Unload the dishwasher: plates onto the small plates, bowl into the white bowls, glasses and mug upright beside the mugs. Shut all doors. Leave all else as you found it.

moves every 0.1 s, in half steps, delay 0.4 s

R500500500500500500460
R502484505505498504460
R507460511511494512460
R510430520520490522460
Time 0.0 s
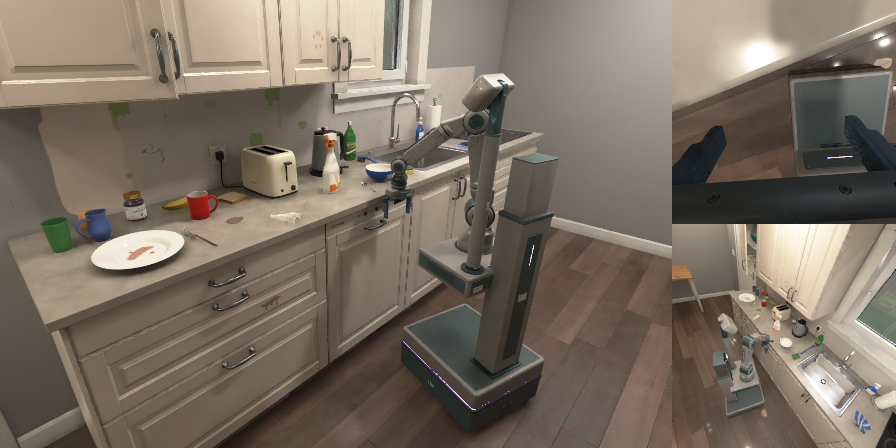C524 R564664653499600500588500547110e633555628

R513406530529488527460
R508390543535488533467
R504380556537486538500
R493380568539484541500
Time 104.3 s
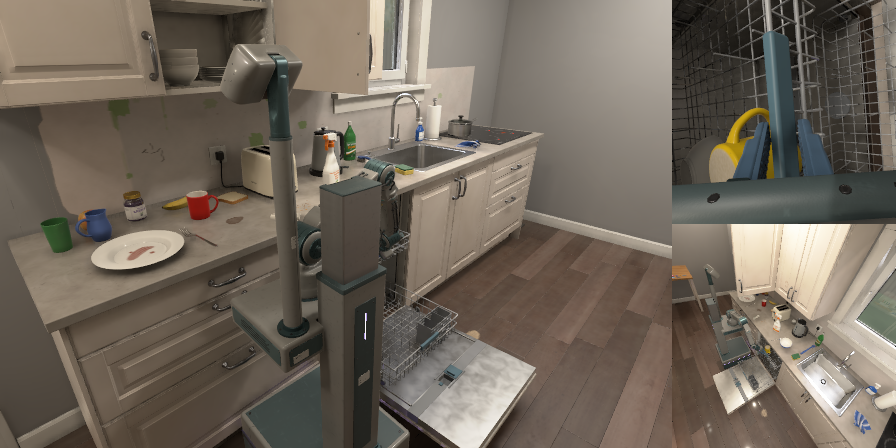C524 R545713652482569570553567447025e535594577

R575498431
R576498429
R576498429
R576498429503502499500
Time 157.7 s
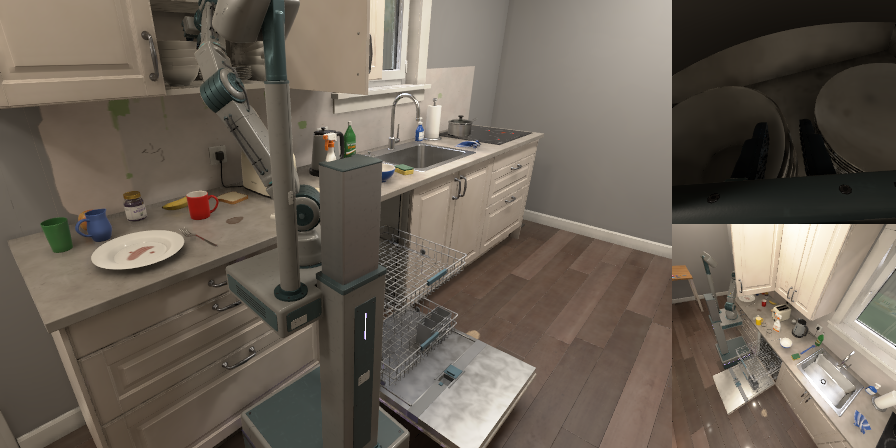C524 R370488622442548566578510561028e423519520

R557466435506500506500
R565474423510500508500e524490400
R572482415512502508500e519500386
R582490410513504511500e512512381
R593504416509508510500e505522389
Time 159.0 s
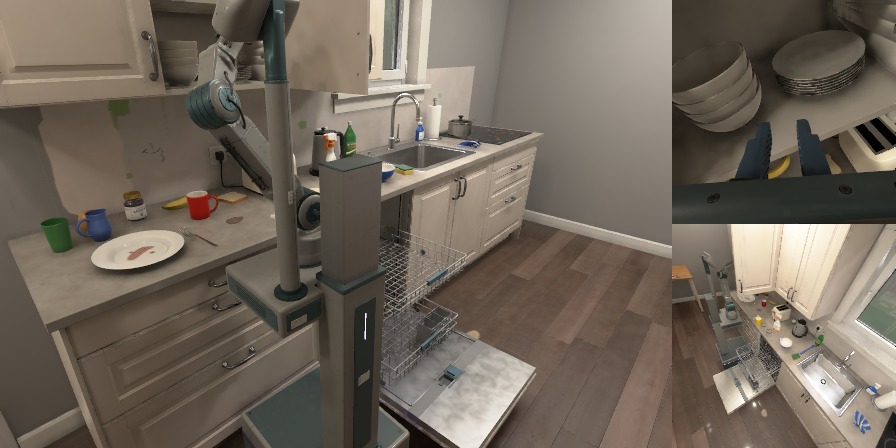C524 R414494590450541577587523544000e426525477

R610610500478528509500e487504512
R609610502480526508500e493496519
R609610504482526509500e500488525
R607610503482522509500e508478530
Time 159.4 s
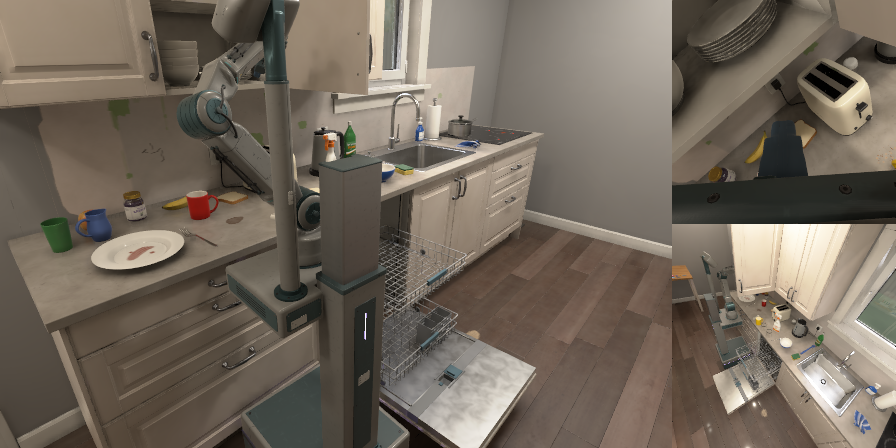C524 R438516589465552578591538516000e422528475

R608612501483520507500e518470538
R606612501485518507500e532464543
R606610501485516507500e544456549
R604610500485514505500e559452555
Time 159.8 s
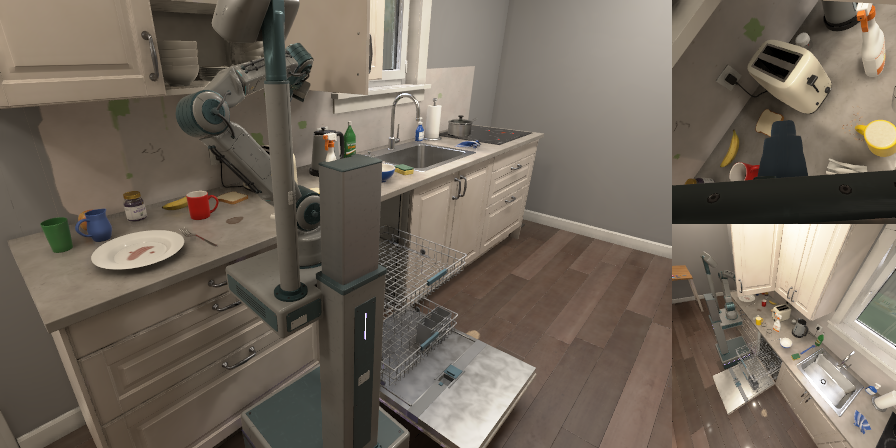C524 R460539590475560576589545494000e422525480

R604612500485514505500e574448560
R602612499487514506500e590448563
R602610499489512507500e608450567
R602610499490510505500e624458571
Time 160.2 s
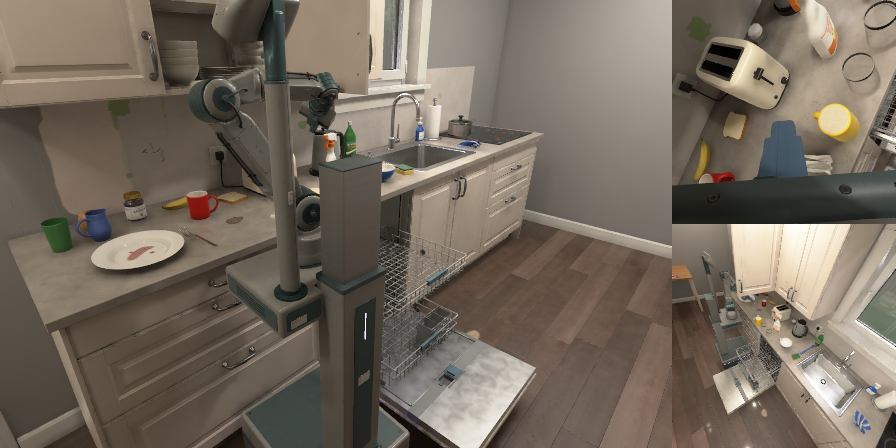C524 R480559590479566572586548480000e428519487

R602612499492510506500e636468573
R600610499494508506500
R602610499494508506500
R602610499494508504500
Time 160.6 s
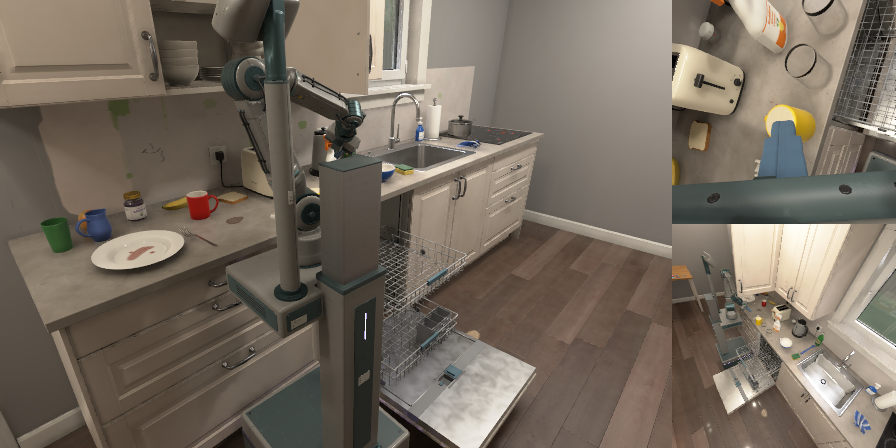C524 R504585590482572567580550468000e454506504

R600612499496506505500
R599612496499504504500
R601612497499504504500e654558545
R599612496
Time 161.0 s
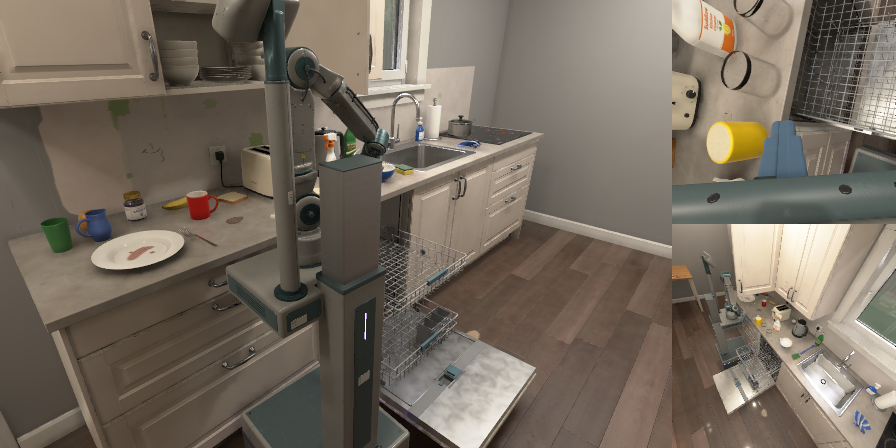C524 R525608591482574565576552461000e486505520

R597610496501502503500
R596610497504500501500
R596612497504500501500
R597614496504500501500
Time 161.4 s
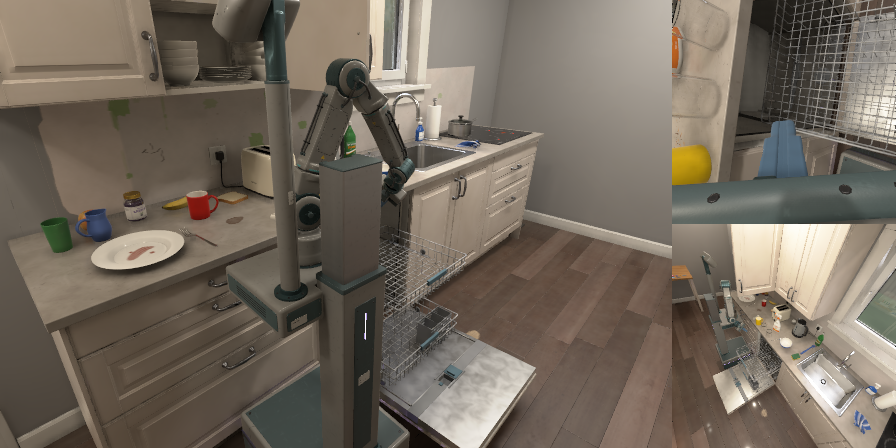C524 R543629590481574564573554459000e510513529

R596614493506500502500
R595614495506502502500
R595614495504502501500
R592614496503504503500
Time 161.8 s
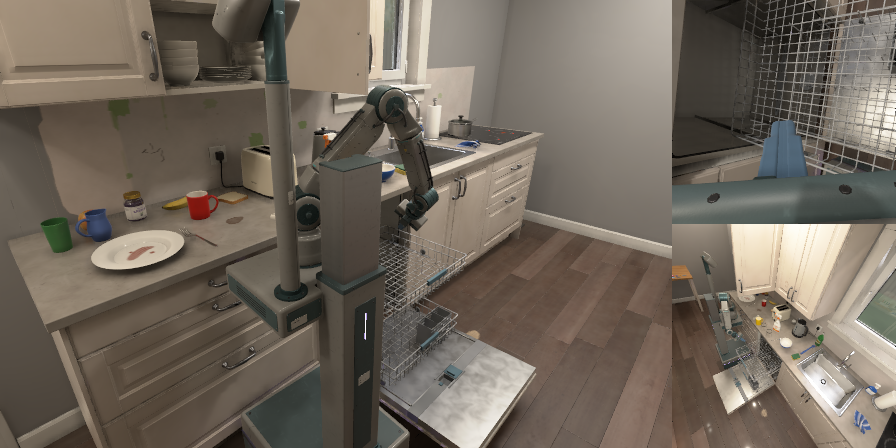C524 R565656589479573565572557460000e543538535

R591616496502506505500
R588616497504510506500
R581614499502510505500
R566598500503510503500
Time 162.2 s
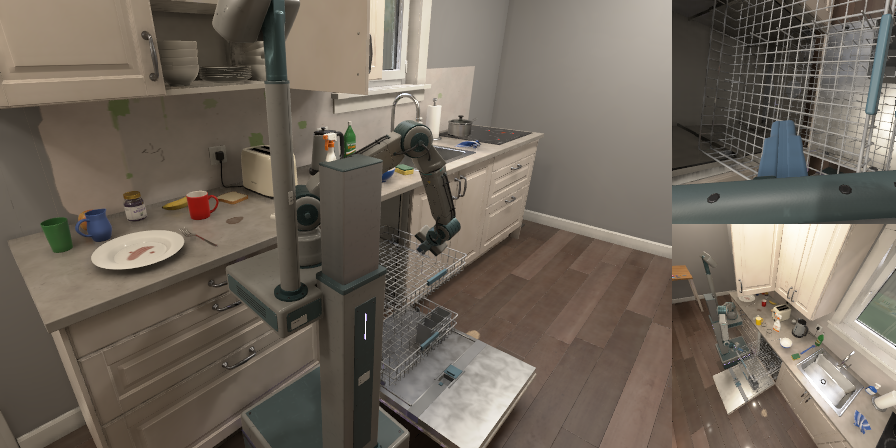C524 R582677588478570568571559461000e556557536

R548574502502510501500
R528538504
hold
hold
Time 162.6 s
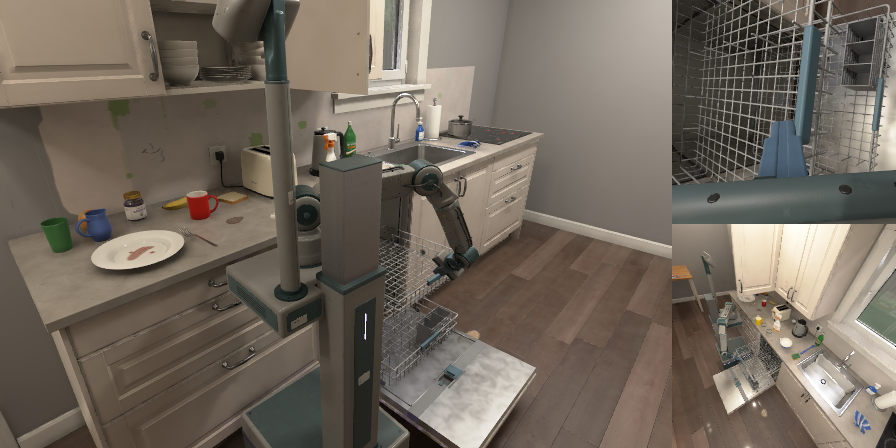C524 R601704587478568570565564459000e566594535

hold
hold
hold
R500498500
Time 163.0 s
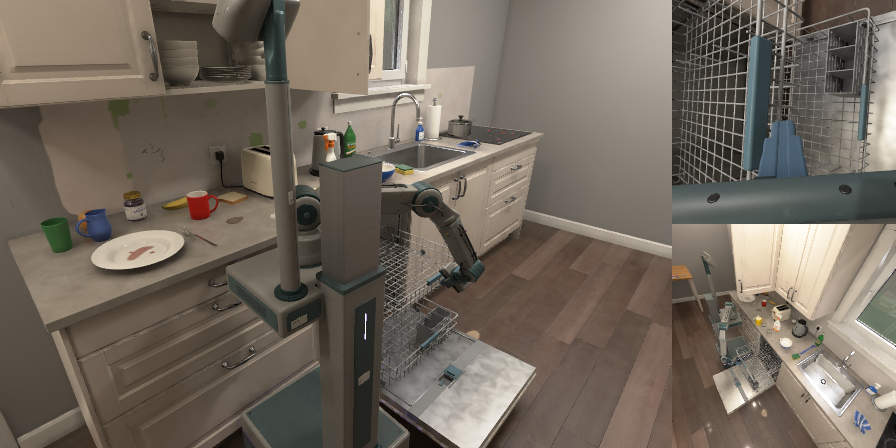C524 R606711587480567572564564457000e566601535

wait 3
R488500511
R476500521
R472500526
R477500524500500500500
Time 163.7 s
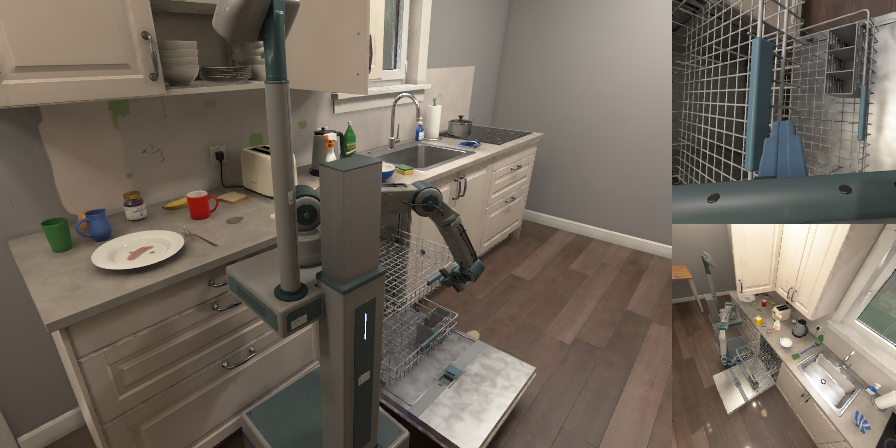C524 R606711587481567572564564457000e566601535

R471500530
R458500542
R438500561
R426500574
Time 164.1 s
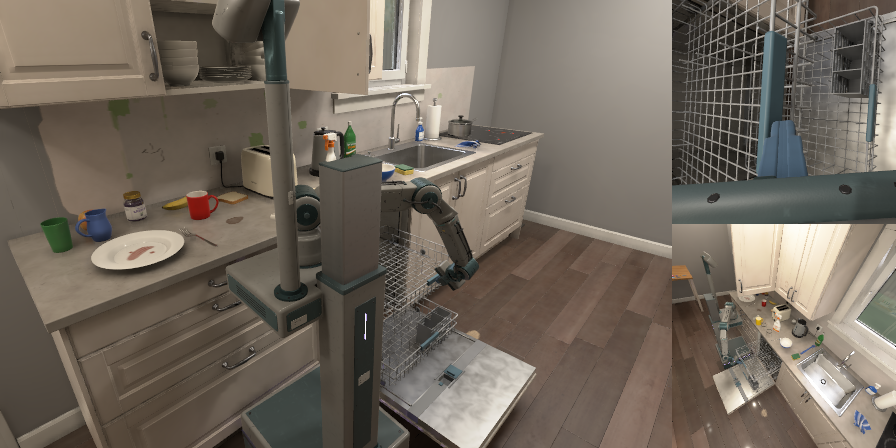C524 R602711592481567572564564457000e566598537

R417500581
R416500583
R417498581
R417498581
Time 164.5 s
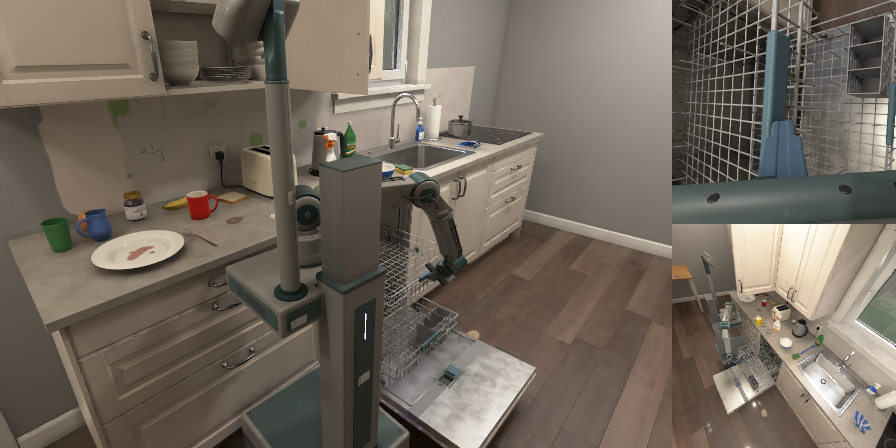C524 R593711600481567572564564457000e565596540

R417498581
R417500579
R417500579
R417500579
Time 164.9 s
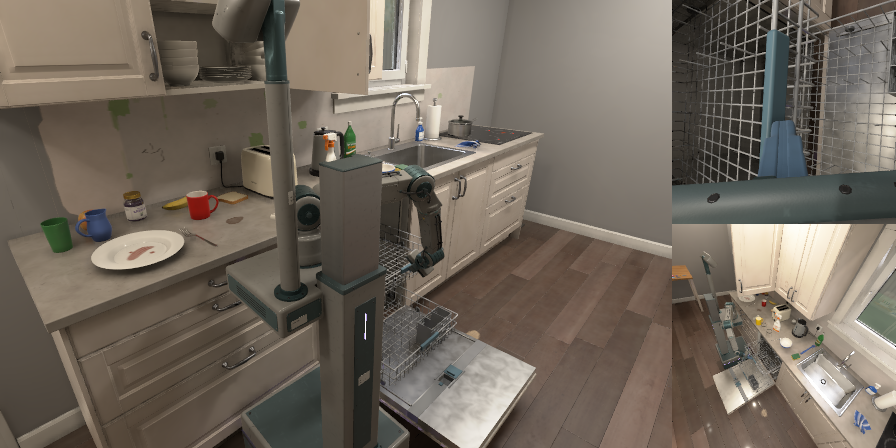C524 R576711617481567572564564457000e562592547

R417500581
R417500581
R419500580
R419500580
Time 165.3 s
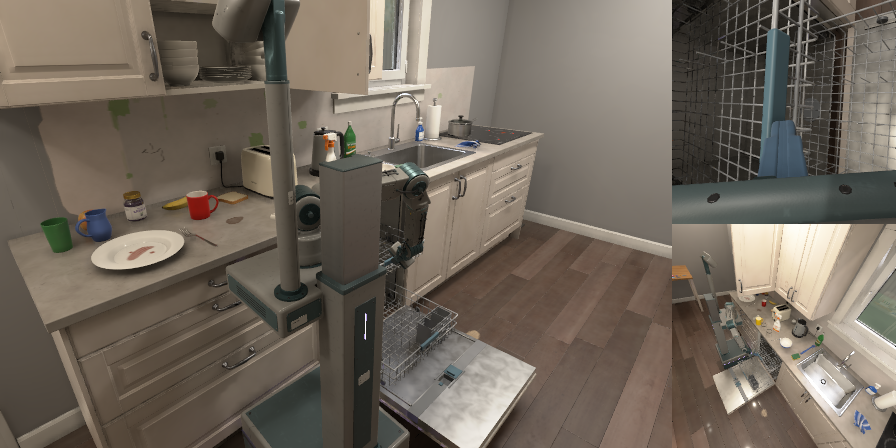C524 R560711634481567572563564457000e559592554

R422500579
R422500577500498500500
R438500563e459510551
R454500547e469506536
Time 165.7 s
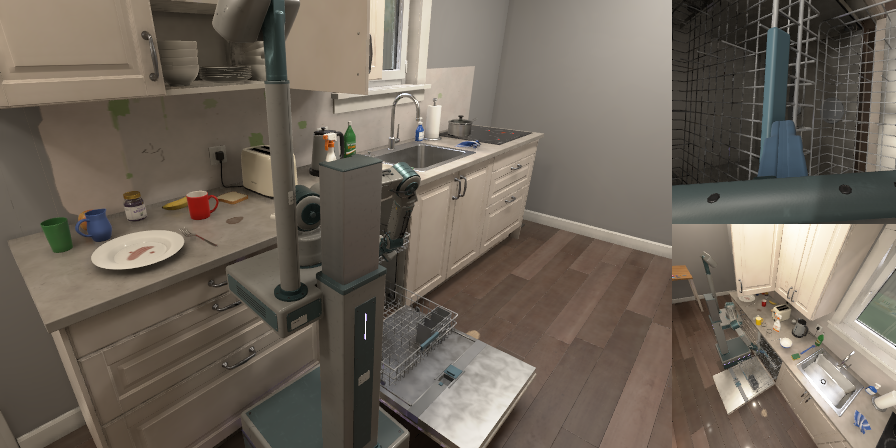C524 R543711650481567572563564457000e554595564

R472500531e479506522
R479498522e483502517
R489500513e490504511
Re497498501
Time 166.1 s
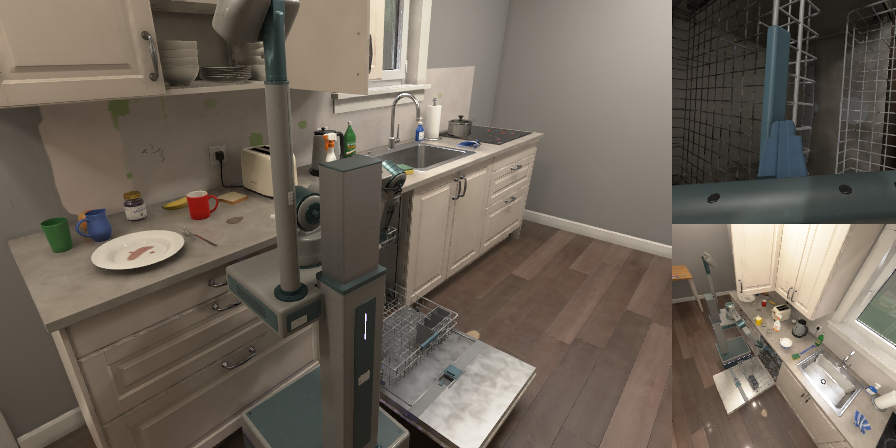C524 R528711665481567571563564457000e543596578

hold
hold
hold
hold
